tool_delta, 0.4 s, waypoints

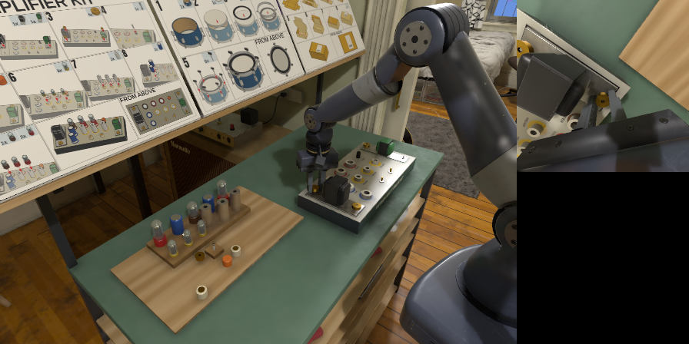R 159 577 814, 1 100 -1, -98 0 -20, 23. Base. Camera 647, -1 54 84, 100 2 0

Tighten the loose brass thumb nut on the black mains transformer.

R500500501500500604489
